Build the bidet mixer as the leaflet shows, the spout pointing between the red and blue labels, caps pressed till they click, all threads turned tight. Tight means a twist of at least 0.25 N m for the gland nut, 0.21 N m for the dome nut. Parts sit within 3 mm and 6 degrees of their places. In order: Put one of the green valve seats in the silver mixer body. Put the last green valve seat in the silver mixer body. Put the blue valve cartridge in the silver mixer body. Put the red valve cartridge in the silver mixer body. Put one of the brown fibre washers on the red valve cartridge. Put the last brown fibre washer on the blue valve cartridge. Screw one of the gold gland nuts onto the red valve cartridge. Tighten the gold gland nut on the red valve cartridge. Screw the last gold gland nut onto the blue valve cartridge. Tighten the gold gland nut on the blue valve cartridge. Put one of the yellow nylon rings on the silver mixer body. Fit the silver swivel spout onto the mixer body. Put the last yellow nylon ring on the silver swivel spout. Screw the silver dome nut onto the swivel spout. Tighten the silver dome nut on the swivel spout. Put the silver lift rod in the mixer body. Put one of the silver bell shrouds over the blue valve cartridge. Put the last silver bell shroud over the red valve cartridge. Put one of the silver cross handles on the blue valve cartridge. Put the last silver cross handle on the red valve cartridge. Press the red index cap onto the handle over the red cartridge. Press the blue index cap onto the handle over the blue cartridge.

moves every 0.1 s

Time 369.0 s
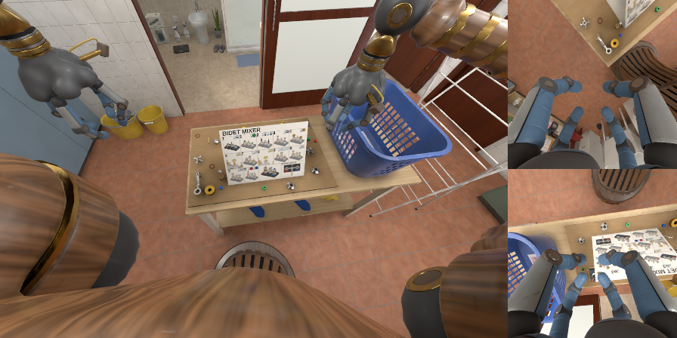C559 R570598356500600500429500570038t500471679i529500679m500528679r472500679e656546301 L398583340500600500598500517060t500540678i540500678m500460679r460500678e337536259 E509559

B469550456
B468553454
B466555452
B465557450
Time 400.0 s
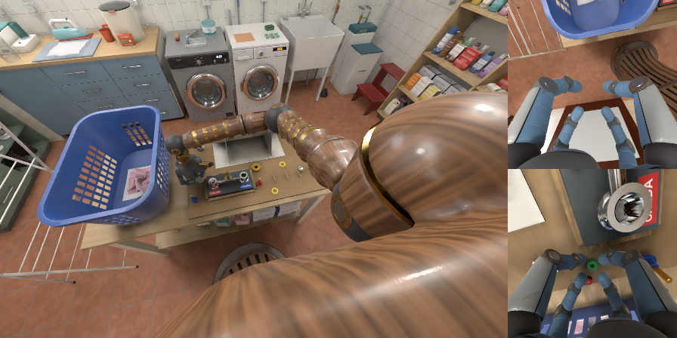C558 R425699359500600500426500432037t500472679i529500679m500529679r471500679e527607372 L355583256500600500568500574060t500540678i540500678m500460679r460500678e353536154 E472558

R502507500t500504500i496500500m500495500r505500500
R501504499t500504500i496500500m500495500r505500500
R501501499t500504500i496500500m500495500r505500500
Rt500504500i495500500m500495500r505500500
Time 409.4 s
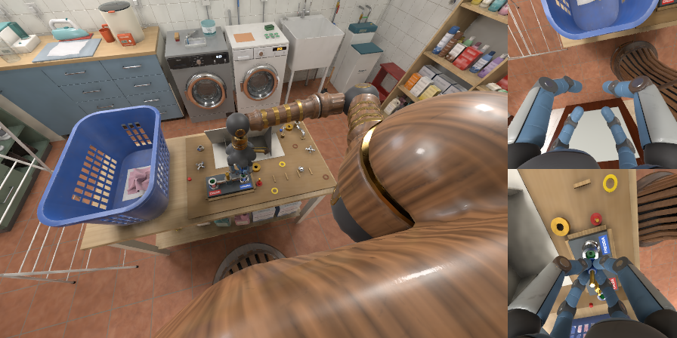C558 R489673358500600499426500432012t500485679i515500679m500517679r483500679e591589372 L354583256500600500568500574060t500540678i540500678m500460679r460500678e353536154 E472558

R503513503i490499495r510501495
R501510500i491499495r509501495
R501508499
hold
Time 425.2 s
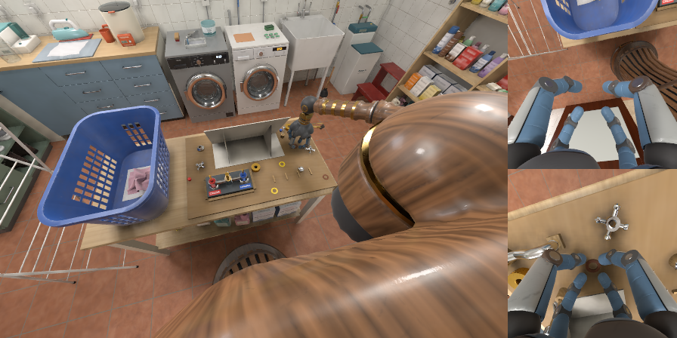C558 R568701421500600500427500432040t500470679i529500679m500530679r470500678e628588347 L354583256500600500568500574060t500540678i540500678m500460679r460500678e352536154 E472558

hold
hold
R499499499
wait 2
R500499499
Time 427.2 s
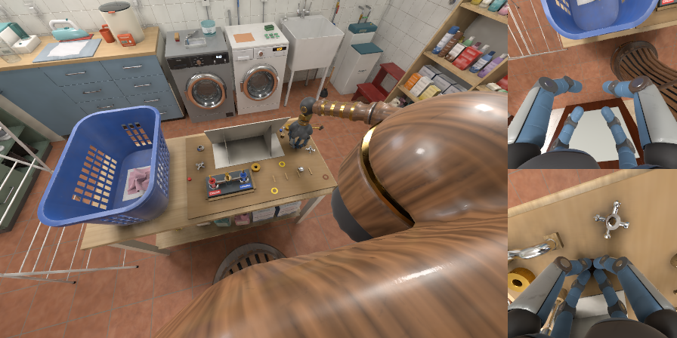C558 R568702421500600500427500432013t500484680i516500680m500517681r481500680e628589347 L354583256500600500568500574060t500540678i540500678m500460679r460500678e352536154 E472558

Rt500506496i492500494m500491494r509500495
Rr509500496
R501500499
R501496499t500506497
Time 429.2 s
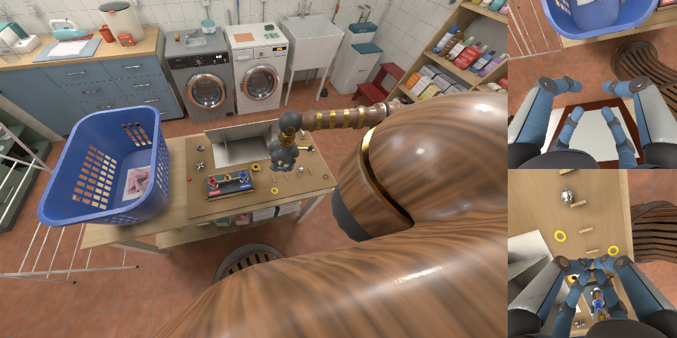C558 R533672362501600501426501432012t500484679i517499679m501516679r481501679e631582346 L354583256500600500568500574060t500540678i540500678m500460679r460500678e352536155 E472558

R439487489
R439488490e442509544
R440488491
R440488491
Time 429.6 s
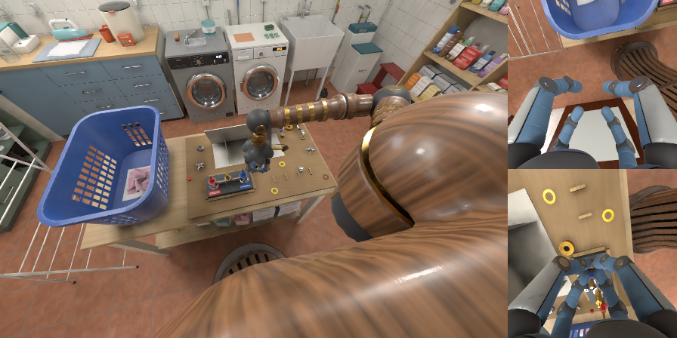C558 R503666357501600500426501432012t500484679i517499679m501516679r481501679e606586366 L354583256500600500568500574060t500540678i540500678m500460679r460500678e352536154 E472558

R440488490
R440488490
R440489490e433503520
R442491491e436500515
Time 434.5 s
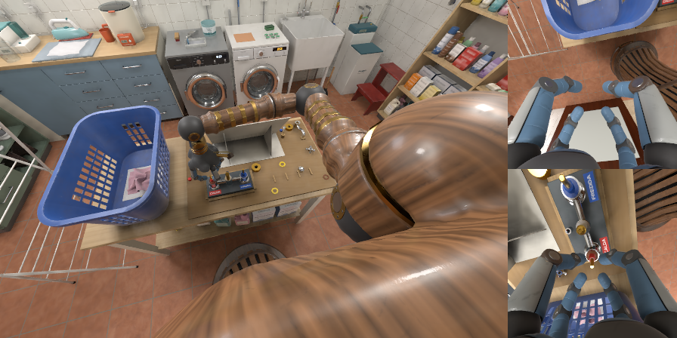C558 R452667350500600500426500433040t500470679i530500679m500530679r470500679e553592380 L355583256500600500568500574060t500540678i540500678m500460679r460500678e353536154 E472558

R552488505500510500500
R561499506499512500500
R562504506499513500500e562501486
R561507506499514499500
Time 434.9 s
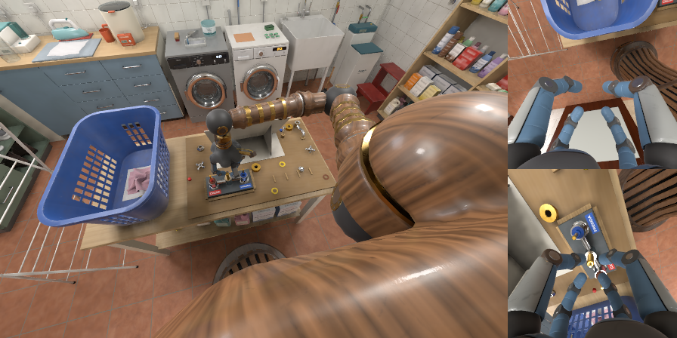C558 R477663352499600500415499448040t500470679i530500679m500530679r470500679e580592376 L355583256500600500568500574060t500540678i540500678m500460679r460500678e353536154 E472558

R561508506500514499500
R560509506500513499500
R561509506500513499500
R561509506500513499500
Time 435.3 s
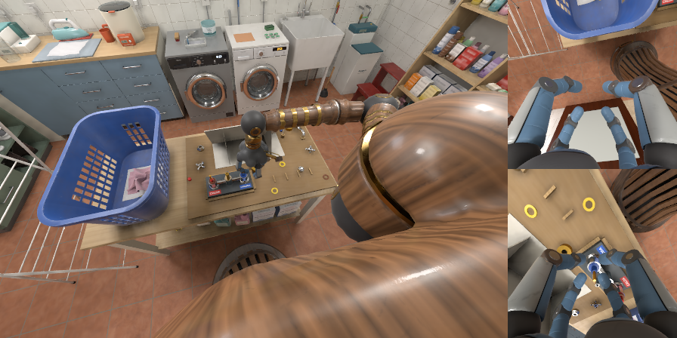C558 R504667355499600501406500467040t500470679i530500679m500530679r470500679e609593362 L354583256500600500568500574060t500540678i540500678m500460679r460500678e353536154 E472558

R561509506499513499500e556493459
R561509506500513499500e553491455
R560509506500513499500e550493451
R560509506500514499500e545491449
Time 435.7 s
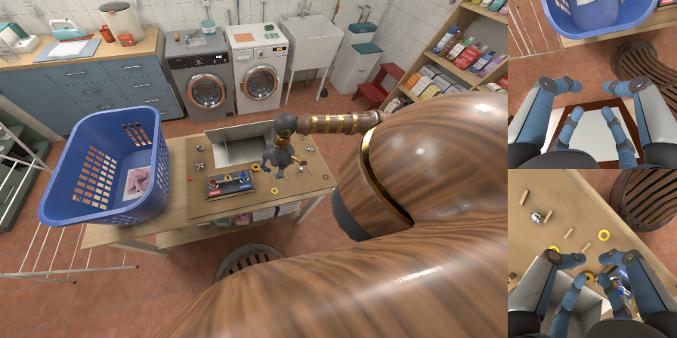C558 R531671358500600500401500487040t500470679i530500679m500530679r470500679e633590340 L354583256500600500568500574060t500540678i540500678m500460679r460500678e352536154 E472558

R560508506500514500500
R560508506500513500500
R560509506500513499500
R559509506500513499500
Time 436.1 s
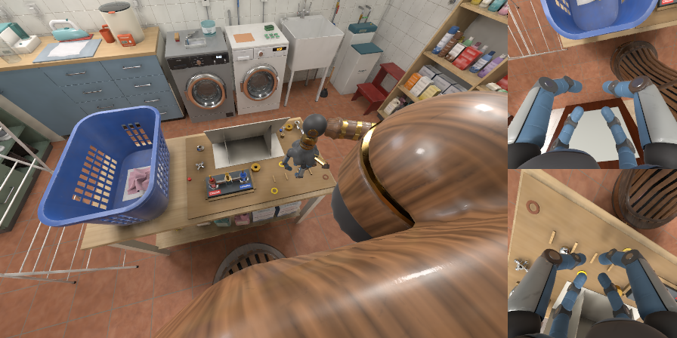C558 R558676361500600500400500508040t500470679i530500679m500530679r470500679e650586315 L354583256500600500568500574060t500540678i540500678m500460679r460500678e352536155 E472558

R558508505500513499500e520485456
R554509505500512499500e515465474
R548510504500511500500e510446491
R547513505501511500500e504446499
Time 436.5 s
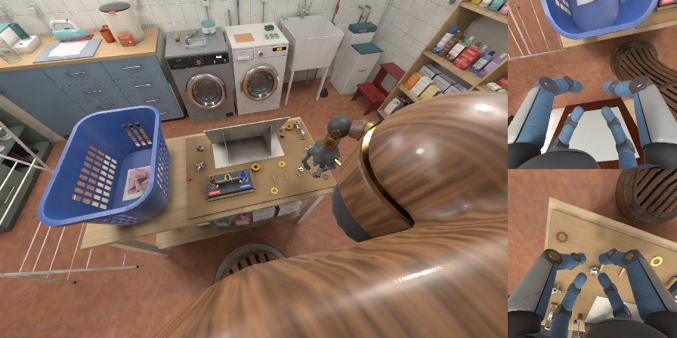C558 R582680363500600500404500526040t500470679i530500679m500530679r470500679e656571302 L354583256500600500568500574060t500540678i540500678m500460679r460500678e351536155 E472558

R549519505501512500500e502457498
R546527504500510500500e498471506
R535534502500507500500e496489512
R521534501500504499500e498507509
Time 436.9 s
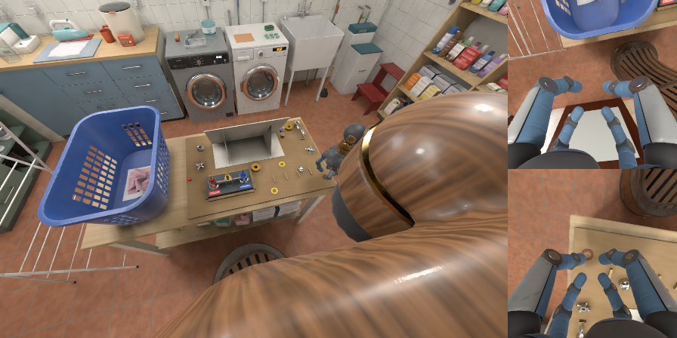C558 R601693365500600500409500541040t500470679i530500679m500530679r470500679e656558305 L354583256500600500568500574060t500540678i540500678m500460679r460500678e352536155 E472558

R508526500
R501515500
R499505499
R499500498501500500500
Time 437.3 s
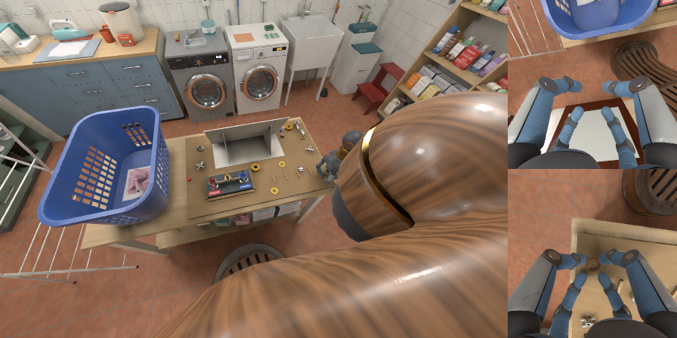C558 R603700365500600499409500542040t500470679i530500679m500530679r470500679e656563306 L354583256500600500568500574060t500540678i540500678m500460679r460500678e351536155 E472558

hold
R500499499
hold
hold
R499500500
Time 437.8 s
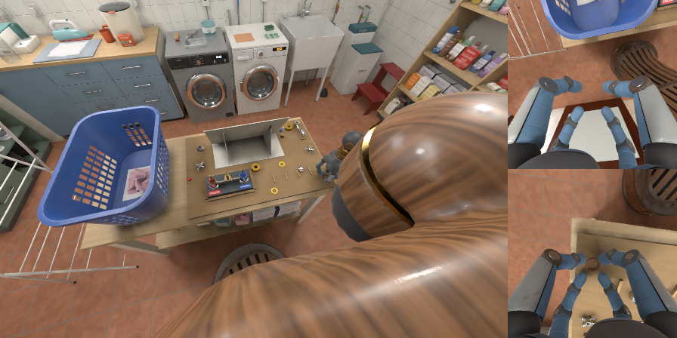C558 R603700365500600500409500542040t500470679i530500679m500530679r470500679e656563305 L354583256500600500568500574060t500540678i540500678m500460679r460500678e352536155 E472558

hold
R499499499
hold
hold
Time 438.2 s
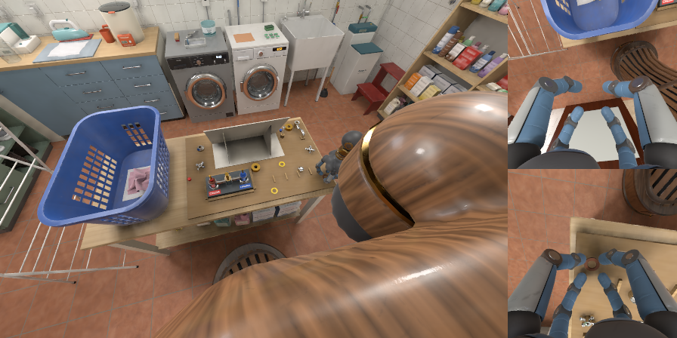C558 R602700365500600500409500542040t500470679i530500679m500530679r470500679e656563306 L354583256500600500568500574060t500540678i540500678m500460679r460500678e352536155 E472558

R500504499t500503500i498500500m500498500r502500500
R500508499t500506500i496500500m500495500r505500500
R500506499r505500500
Rt500506500i496500500m500495500r505500500
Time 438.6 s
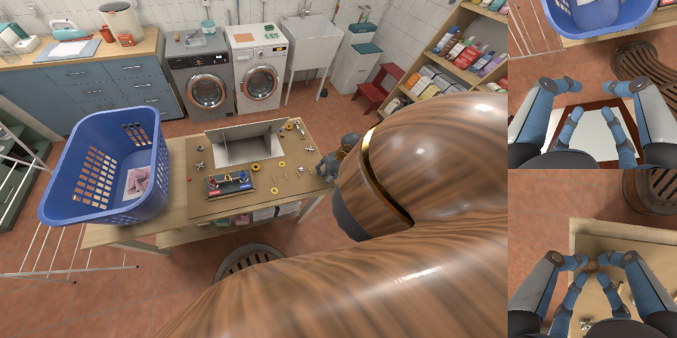C558 R602702365500600500409500542032t500475679i527500679m500526679r474500679e656565306 L354583256500600500568500574060t500540678i540500678m500460679r460500678e352536155 E472558

Rt500506500i495500500m500495500r505500500
R500501500t500506500m500495500r505500500
Rt500506499i495500500m500495500r506500500
Rt500506499i495500500m500494500r506500500
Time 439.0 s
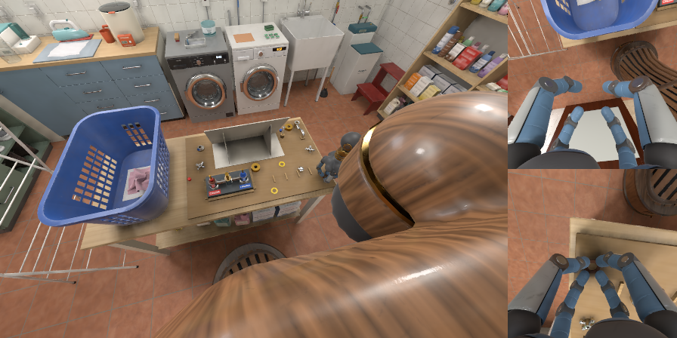C558 R603702366501600500409501542021t500481679i523500679m500521679r479500679e656565306 L354583256500600500568500574060t500540678i540500678m500460679r460500678e352536155 E472558

Rt500506500i495500500m500494500r506500500
Rt500505500i495500500m500494499r506500499
Rt500499500i495500500m500493499r507501499
Rt500499499i499500499m500495499r504500499
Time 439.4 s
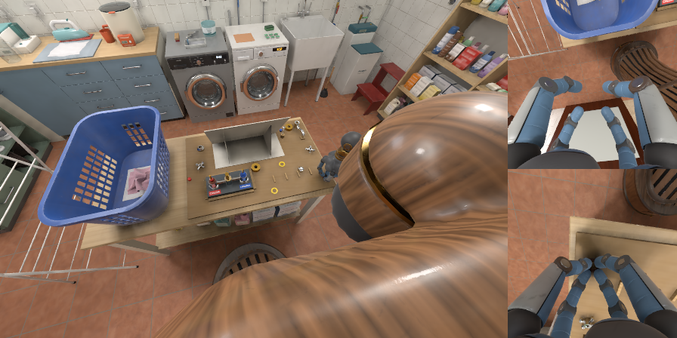C558 R603702366500600500409500542013t500485680i519500680m500517680r483499680e656565306 L354583256500600500568500574060t500540678i540500678m500460679r460500678e352536155 E472558

Rt500505498i494500497m500494497r506501497
Rt500508497i491501495m500491494r509501494
R501501498
R500497498
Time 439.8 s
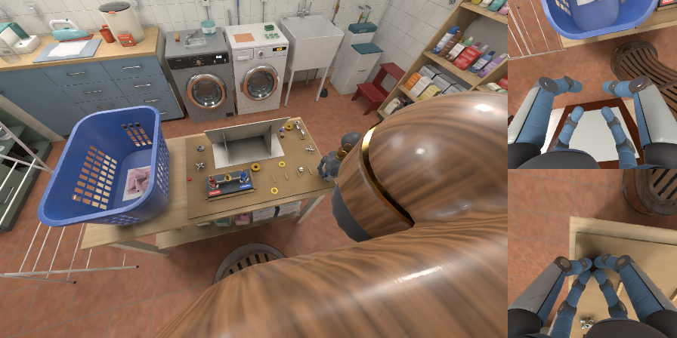C558 R603702366500600500409500542013t500485680i519500680m500518680r483500680e656565306 L354583256500600500568500574060t500540678i540500678m500460679r460500678e352536155 E472558

R498489498
R494481499
R480474498
R464470497
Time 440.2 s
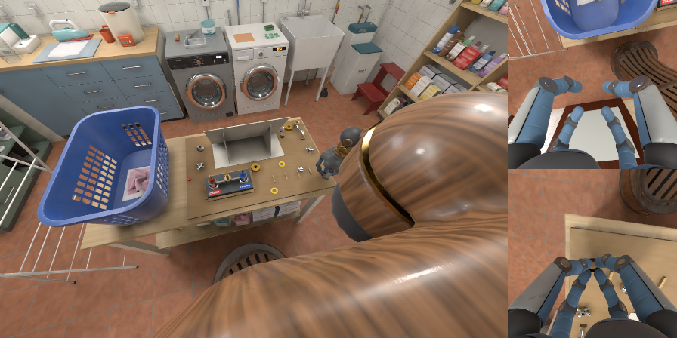C558 R596693365500600500409500542013t500485680i519500680m500518680r483500679e655560306 L354583256500600500568500574060t500540678i540500678m500460679r460500678e351536155 E472558

R453471496e491491523
R448475496e489494529
R445479496
R444481495
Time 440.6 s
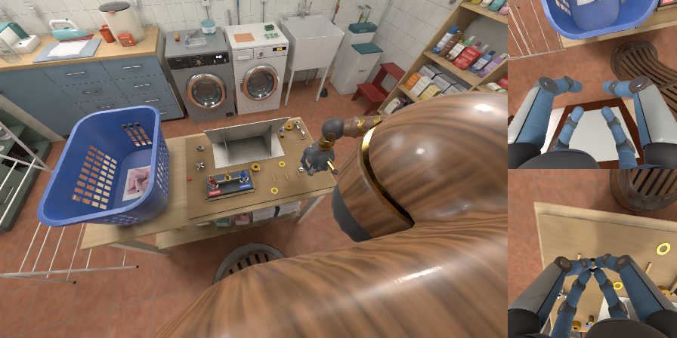C558 R572682364501600500409500542013t500485680i519500680m500518680r483500679e651558318 L354583256500600500568500574060t500540678i540500678m500460679r460500678e352536155 E472558

R444482495
R444483496
R443483496e470508546
R443483495
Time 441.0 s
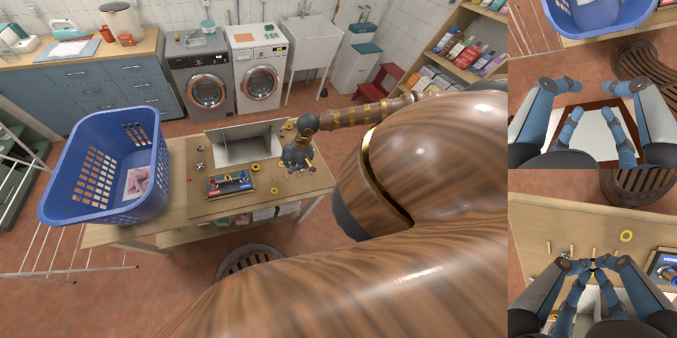C558 R547674362501600500409500542013t500485680i519500680m500518680r483500679e641562336 L354583256500600500568500574060t500540678i540500678m500460679r460500678e352536155 E472558

R444482495
R444482495
R445483496e455506543
R445483496e452505541
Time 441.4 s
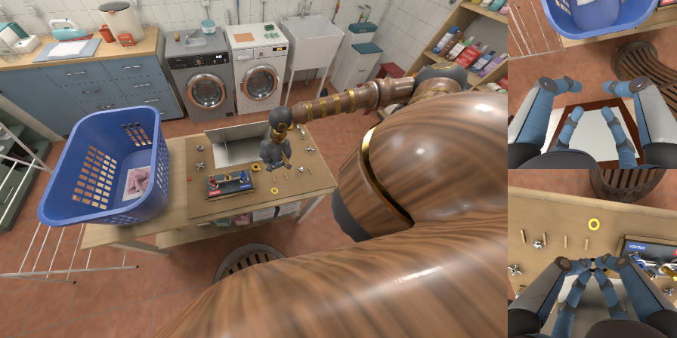C558 R521666361501600500409501542013t500485680i519500680m500518680r483500679e623565356 L354583256500600500568500574060t500540678i540500678m500460679r460500678e352536154 E472558

R444484495e450505538
R445486495e449506534
R452490497e451504528
R460495497
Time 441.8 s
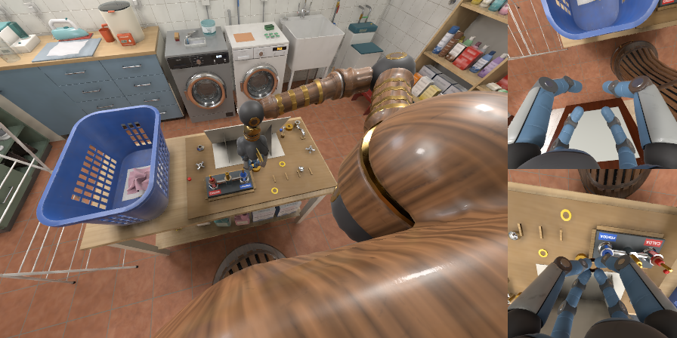C558 R498660359501600500409501542013t500485680i519500680m500518680r483500679e601566371 L354583256500600500568500574060t500540678i540500678m500460679r460500678e353535154 E472558

R469500497
R477504497
R486509499
R494511499
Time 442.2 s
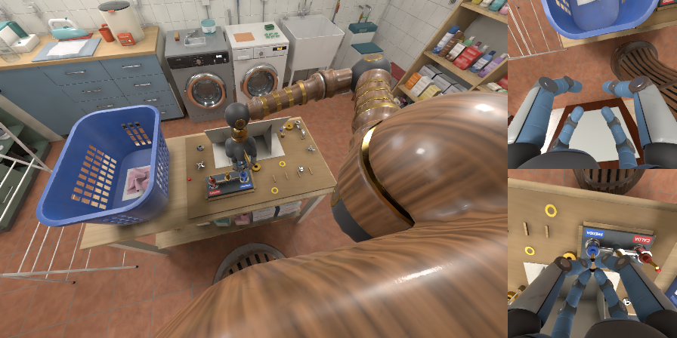C558 R489663359501600500409501542013t500485680i519500680m500518680r483500679e589570377 L354582256500600500568500574060t500540678i540500678m500460679r460500678e353535154 E472558

R499510500
R501508500
R501505499
hold
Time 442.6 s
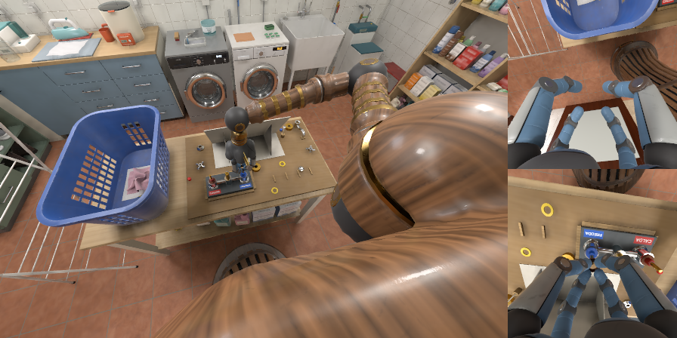C558 R488666358500600500409500542013t500485680i519500680m500518680r483500679e588573377 L354582256500600500568500574060t500540678i540500678m500460679r460500678e353536154 E472558

hold
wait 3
R503499500
hold
hold
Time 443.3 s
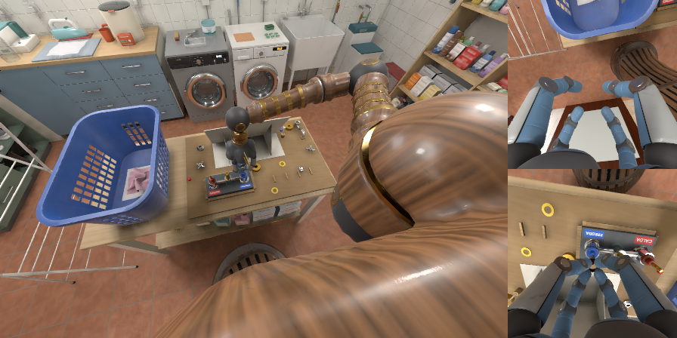C558 R489666359500600500409500542013t500485680i519500680m500518680r483500679e589573376 L354582256500600500568500574060t500540678i540500678m500460679r460500678e353536154 E472558

hold
R502501500
R502504501
R502509500
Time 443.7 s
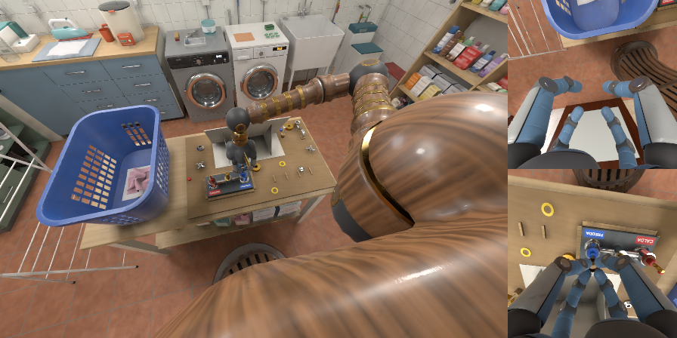C558 R489667359500600500409500542013t500485680i519500680m500518680r483500679e589573376 L354582256500600500568500574060t500540678i540500678m500460679r460500678e353536154 E472558

R502513500e498504500
R502516500
R501517499
R501514499
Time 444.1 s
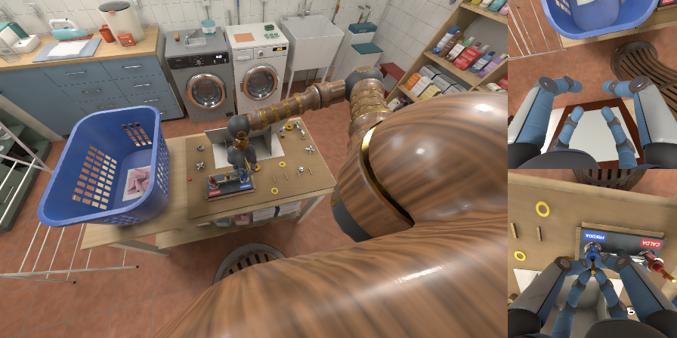C558 R489675359500600500409500542013t500485680i519500680m500518680r483500679e588578376 L354583256500600500568500574060t500540678i540500678m500460679r460500678e353536154 E472558

R501508500
R501506499
R501506499
R501505500
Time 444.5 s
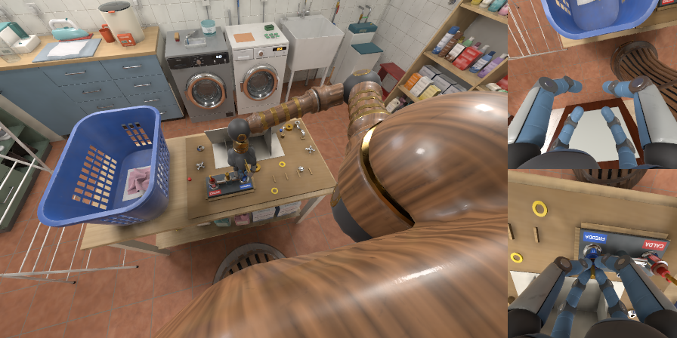C558 R489679359500600500409500542013t500485680i519500680m500518680r483500679e588580376 L354583256500600500568500574060t500540678i540500678m500460679r460500678e353536154 E472558

R501504500
hold
R502501499
hold
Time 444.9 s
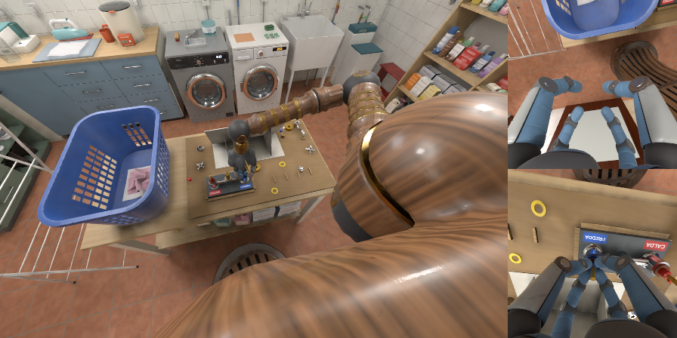C558 R489680359500600500409500542013t500485680i519500680m501518680r483500679e588581376 L354583256500600500568500574060t500540678i540500678m500460679r460500678e353536154 E472558

hold
Ri491500495
R501501500t500499498i498500497m499498497r501500497
Rt500484500i512500499m499513499r486500500
R501500500t500474501i521500500m500523500r476500500
R501497499t500476501i522500501m500523501r476500501
